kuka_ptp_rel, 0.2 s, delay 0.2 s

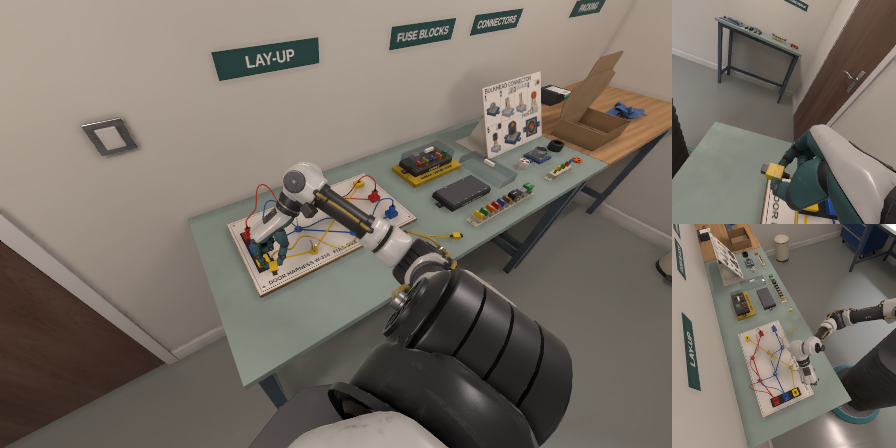R joints 13 44 107 85 -91 -31, 411 -287 136, -19 20 -96, 55 83 6, 7, tips 16 31 124, 16 60 125, 6 45 62, -10 43 56, -22 42 51. Torso joints 435. Base. Head -52 45. Camera 42 -69 680, 43 -55 -72, -79 -62 0

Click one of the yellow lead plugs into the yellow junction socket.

PTP_REL {A1 -3.02, A2 1.47, A3 3.89, A4 -5.22, A5 7.66, A6 -5.38}
GRIP(0.0)
SET_thumb({thumb_x 0.0, thumb_y -0.3, thumb_z 0.1})
SET_index({index_x 0.1, index_y -0.7, index_z 0.0})
